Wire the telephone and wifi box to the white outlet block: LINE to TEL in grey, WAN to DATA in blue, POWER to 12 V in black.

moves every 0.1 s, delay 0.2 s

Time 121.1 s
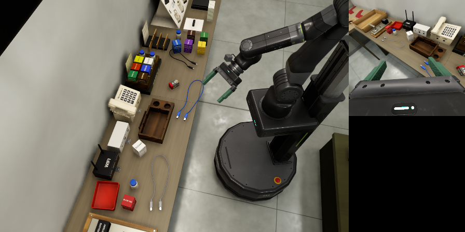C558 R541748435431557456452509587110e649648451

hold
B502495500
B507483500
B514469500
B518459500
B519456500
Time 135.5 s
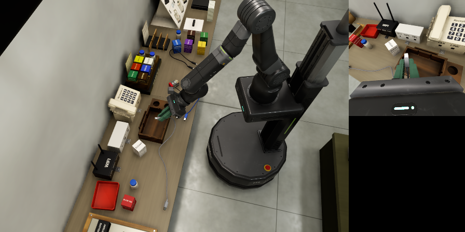C558 R483779427427566480481508598012e572659456

R488507552505518500500
R489512548505518500500
R488518538503516499500
R486522526501514498500
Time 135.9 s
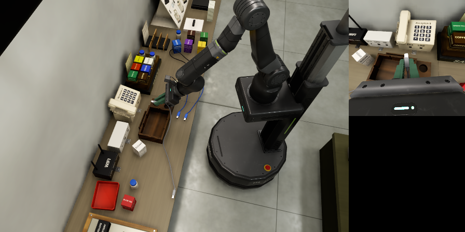C558 R478781448425566502504502600012e569660460

R489522515500510498500
R493518506499505499500
R497509501
hold
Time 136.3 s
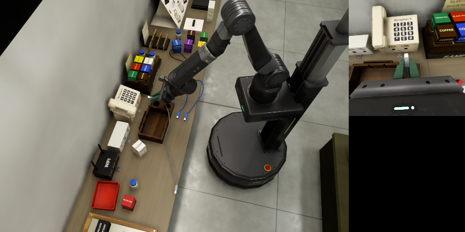C558 R472791458428568516522500597012e557667459

R501499500
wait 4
R501500499
hold
hold
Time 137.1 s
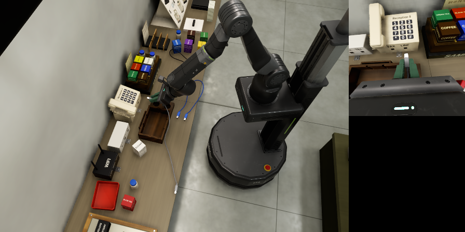C558 R472792458428568516522501597012e556668459

hold
R498502501500501496500
R495505501499501493500
R490507502498500491500
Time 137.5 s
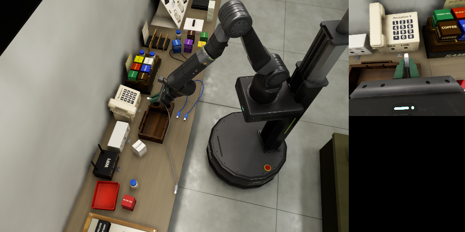C558 R472793457429569516522500597012e556668460

R488508502497499489500
R486509502496500488500
R485510502496500487500
R489513502497499490500
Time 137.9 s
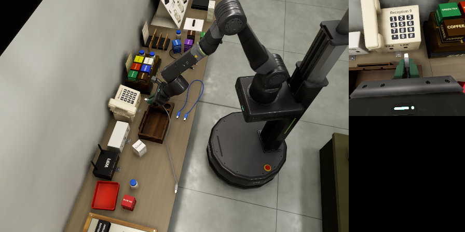C558 R467796458441579515524499597012e550672467

R493515501498499494500
R494513501
R493509502
R496504501
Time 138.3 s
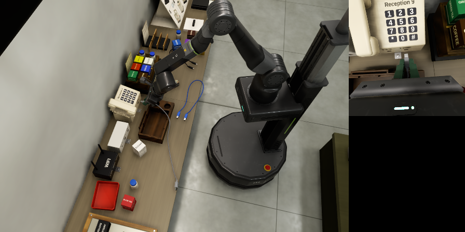C558 R463802459451587512523500597012e544677470

hold
R501499500500500500500
hold
hold
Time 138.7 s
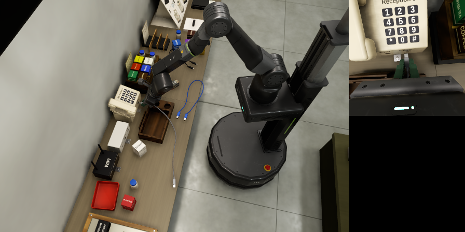C558 R461804459451587512523500597012e543678470

R499500500
R497500500
R496500501499499500500
R496499502
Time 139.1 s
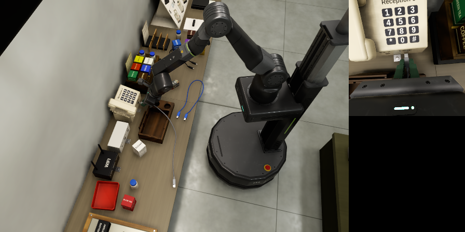C558 R460804459452587512523500597012e542679470

R495499501
R494500501
hold
hold
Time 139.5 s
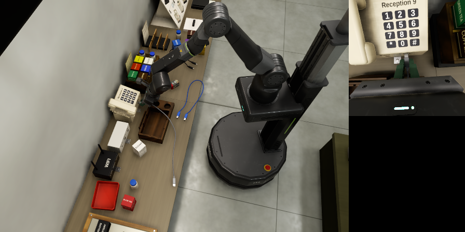C558 R458804460452587511523501597012e541680471

R498500500500500501500
R497500500
R494500501
R491500502500500502500
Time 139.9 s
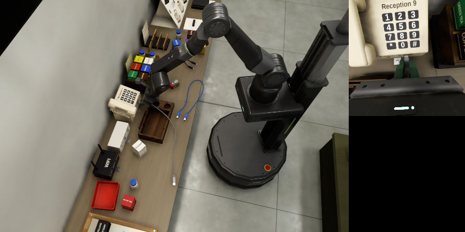C558 R458804460452587511523501597012e541680471

R489500502
R491500502
hold
R491500502
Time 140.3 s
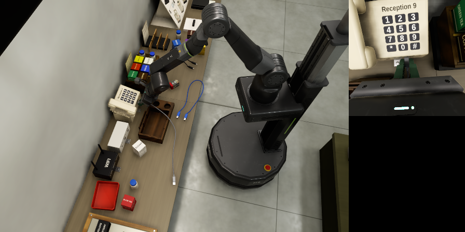C558 R457804460452587511523501597012e541681471

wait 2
R494500501
R497500501
R499500500500499501500
R501500500
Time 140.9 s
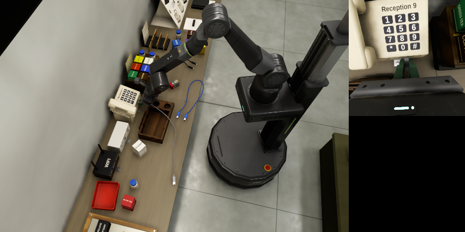C558 R457804460452587511523501597012e541680471

R501500500500500500500
hold
hold
R501500500500500500510
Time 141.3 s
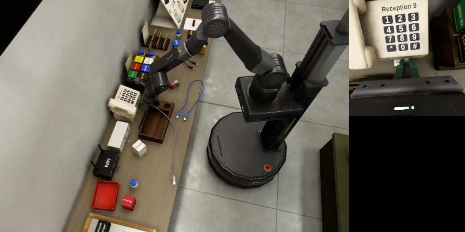C558 R457804460451587511523501597012e541680471

hold
hold
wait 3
R505489499501500501500
R510479498503500503497
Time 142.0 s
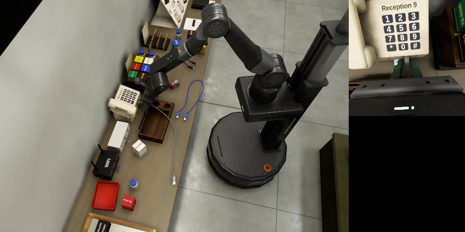C558 R457804460451587511523501597022e541680471

R514469494505498506500
R515465489507494508500
R514470484508490508500
R512480478507486508500
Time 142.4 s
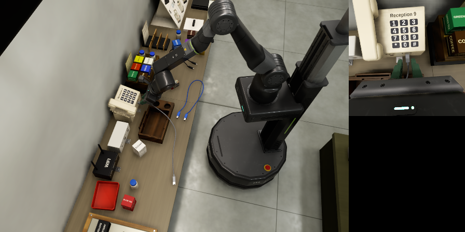C558 R462792457444582514519496598019e551671468

R512489469504484507500
R514494462501483506500
R516497457498482506500
R517497455497482505500
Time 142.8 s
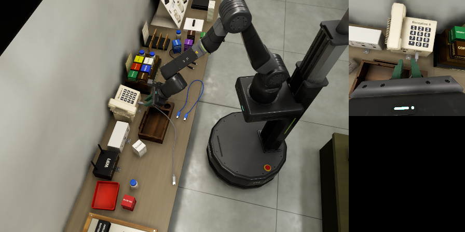C558 R467787444433574505496490599019e558667462

R518497453496482504500
R519497452495482504500
R519498452494482505500
R520498452494482504500
